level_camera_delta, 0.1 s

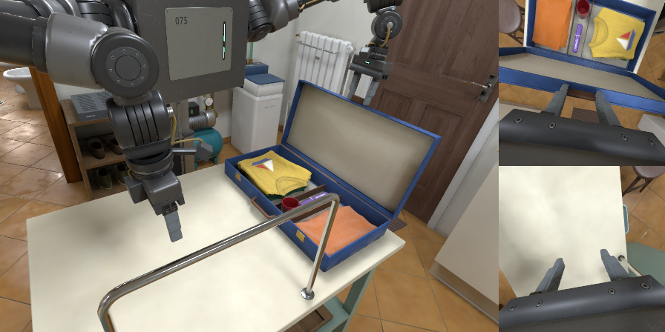R -123 383 390, 9 99 6, 56 0 -83, 68. L 364 286 872, -12 99 -7, -56 0 83, 50. Base. Camera 624, 4 54 84, 100 -7 0

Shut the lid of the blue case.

R500500500 L487497491501500498495 B500500500
